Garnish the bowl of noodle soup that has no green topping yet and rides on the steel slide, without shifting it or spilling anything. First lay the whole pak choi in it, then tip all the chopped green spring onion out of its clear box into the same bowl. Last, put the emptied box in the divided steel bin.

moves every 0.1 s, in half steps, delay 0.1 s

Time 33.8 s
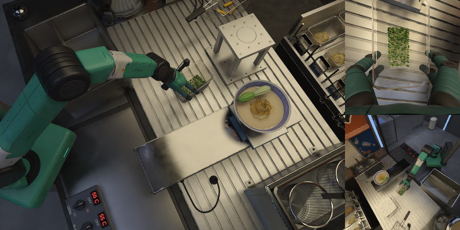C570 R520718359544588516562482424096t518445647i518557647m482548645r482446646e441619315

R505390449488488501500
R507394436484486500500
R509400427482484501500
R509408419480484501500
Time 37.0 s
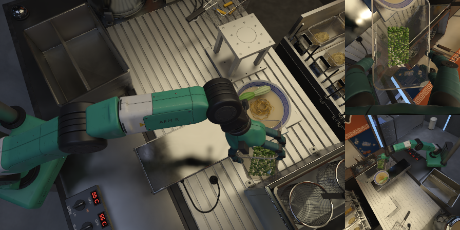C570 R566658279558576471580440501096t518446647i518557647m482548645r482446646e456624286

R512466534465498485500
R513466538462498483500
R513470538462498482500
R511472540462498482500
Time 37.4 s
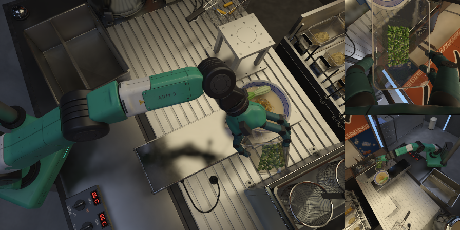C570 R569651285565561455573434518096t518446647i518557647m482548645r482446646e456626294

R510476543462500482500
R513484546464500481500
R513490546466500480500
R512494542466498482500t500526499i500459497m500459495
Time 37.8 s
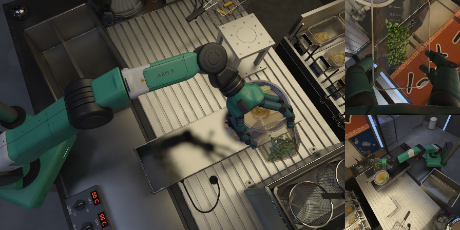C570 R571647294572540443565433535096t518446647i518557647m482548645r482446646e456631303

R507496540469498484500
R503498534473500485500
R498500530475500486500
R495498526478500487500
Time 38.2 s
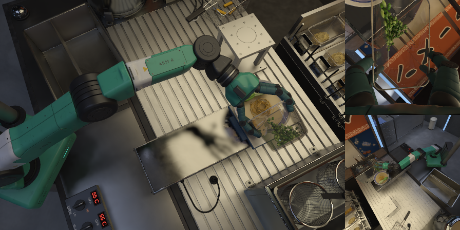C570 R572646301575521437559435548096t518446646i518557647m482548645r482446646e456636309

R492500523480500489500
R491500521481500491500
R491500519481500491500
R489500520483500490500
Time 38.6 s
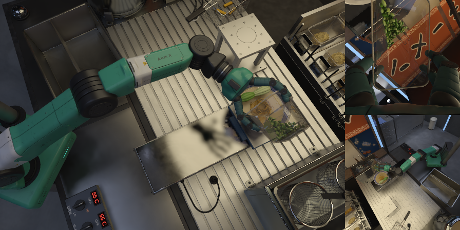C570 R571646305576508435554438557096t518446646i518557647m482548645r482446646e456637312

R489500520483500490500
R489500520483500490500
R489500520480500489500
R489500520480500489500
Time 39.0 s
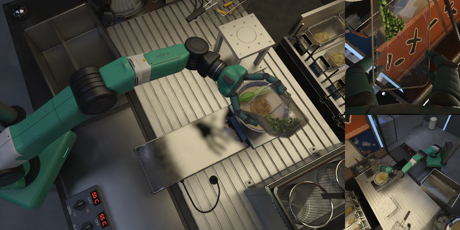C570 R569645309576495435550442564096t518446646i518557647m482548645r482446646e455638314

R491502519481500491500
R491504519483500490500
R491506519483500490500
R491504519483500490500
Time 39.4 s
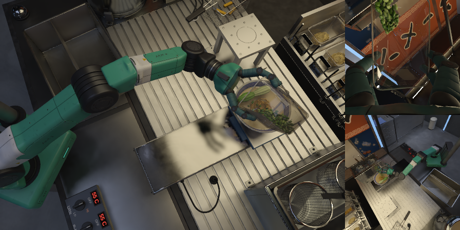C570 R567646313576483437547447571096t518446646i518557647m482548645r482446646e455641316

R490504517481500491500
R490506517481500491500
R490508517483500490500
R490506517483500490500
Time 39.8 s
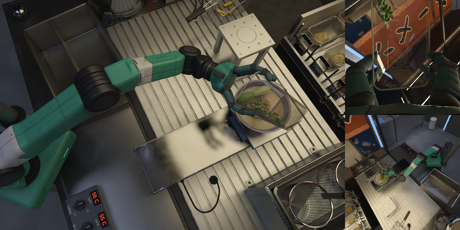C570 R565647316574471440544454577096t518446646i518557647m482548645r482446646e456644318

R492506515485500490500
R493506512488500493500
R496504507493500496500
R499500502
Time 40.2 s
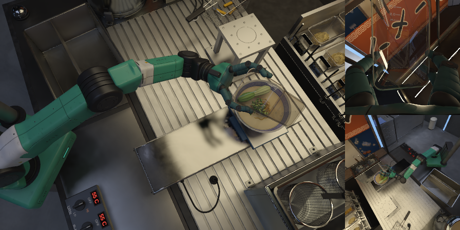C570 R564648319573462443542459581096t518446646i518557647m482548645r482446646e456647319

hold
hold
hold
hold
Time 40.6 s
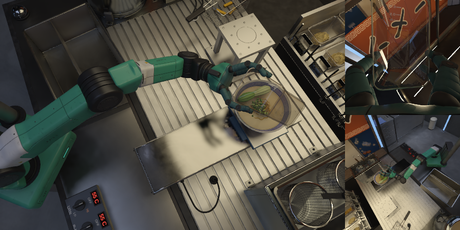C570 R564648319573462443542459581096t518446646i518557647m482548645r482446646e456647319

hold
hold
hold
hold
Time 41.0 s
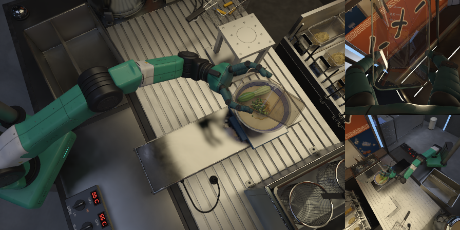C570 R564648319573462443542459581096t518446646i518557647m482548645r482446646e456647319

hold
hold
hold
hold
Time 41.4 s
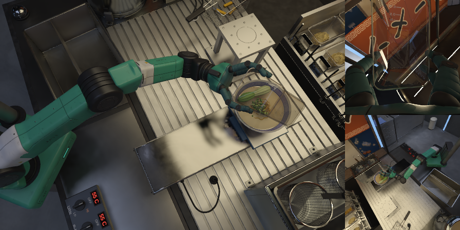C570 R564648319573462443542459581096t518446646i518557647m482548645r482446646e456647319

hold
hold
R488496503503500503500
R475492509508502508500
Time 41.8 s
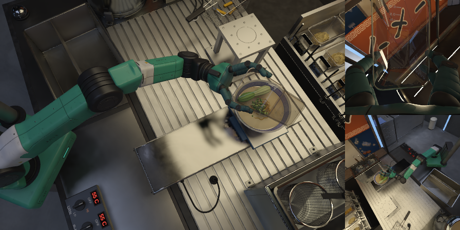C570 R564648319573463443542459581096t518446646i518557647m482548645r482446646e456646319

R449486518516502514500
R430484524522504521500
R414482528526504528500
R411482531529502531500
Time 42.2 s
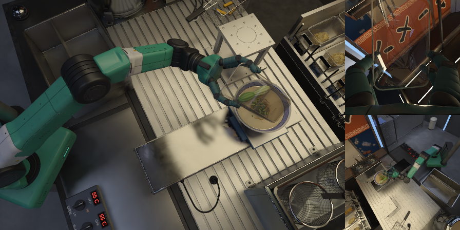C570 R552645323576481437549454574096t518446646i518557647m482548645r482446646e446631322

R412486533529500531500
R412490535529500531500
R412492535529500531500
R412494535529498531500i500460497m500458495r500545493
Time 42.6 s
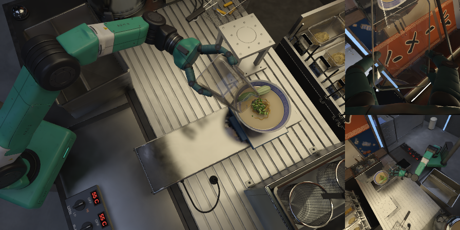C570 R534644330577509437559452565096t518446646i518557647m482548645r482446646e432616322

R412496535529498531500
R414498534527496530500
R413502539529494531500
R413504539529494531500
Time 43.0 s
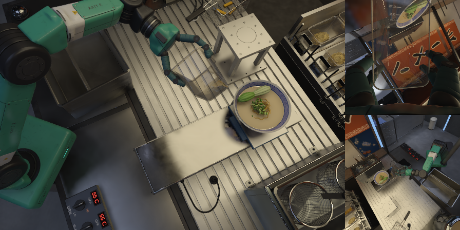C570 R517645338574537444567453557096t518446646i518557647m482548645r482446646e420605319

R415508538529492529500
R417510538527492530500
R416512540529490529500
R416514540529490529500
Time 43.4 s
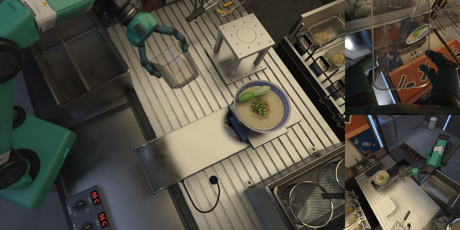C570 R500648346567561457573456552096t518446646i518557647m482548645r482446646e411598315

R414516541529490529500
R414518542529488531500
R415520544529488529500
R415522544529488529500
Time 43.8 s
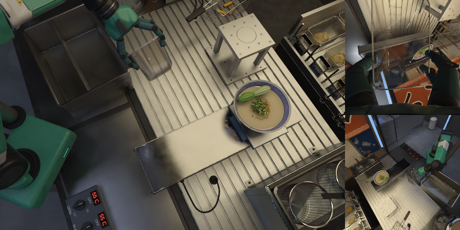C570 R483652355556579476577460550096t518446646i518557647m482548645r482446646e404593310

R413526545529488529500
R415526544529488529500
R415530544529488529500
R413532547529488531500
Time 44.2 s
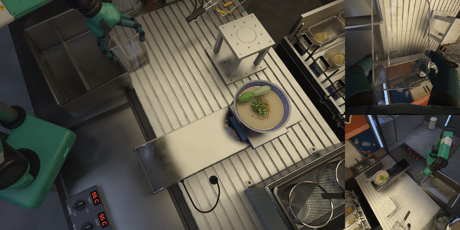C570 R466657365541591497580466549096t518446646i518557647m482548645r482446646e398590305

R412536549529488531500
R414538549529488531500
R414542551529488531500
R416544550527488532500
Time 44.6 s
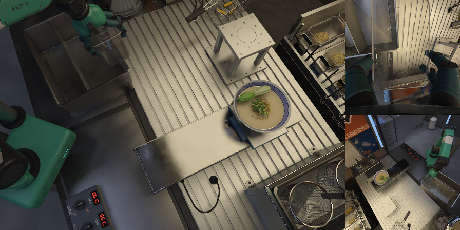C570 R449665376522596518582472549096t518446646i518557647m482548645r482446646e395588302

R419546552526488532500
R421544551526488532500
R425540550526488532500
R433534543523490529500
